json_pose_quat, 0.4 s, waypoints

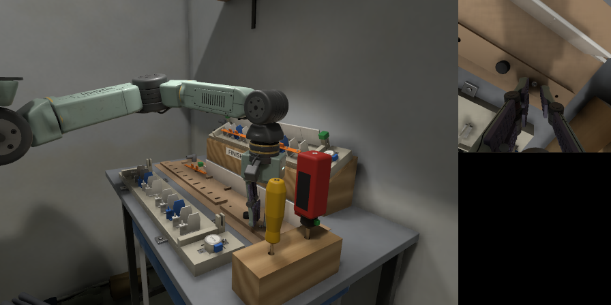R 673 -295 42, 0 0 -100, 46 -89 0, 17. Base. Camera 276 -690 339, 59 76 -26, 79 -61 1
{"arm": {"position": [0.673, -0.295, 0.042], "rotation": [0.001, -0.972, -0.237, 0.001], "gripper": 0.017}, "base": [0.000, 0.000, 0.000]}

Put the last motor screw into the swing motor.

{"arm": {"position": [0.672, -0.295, 0.028], "rotation": [0.001, -0.971, -0.240, 0.001]}}
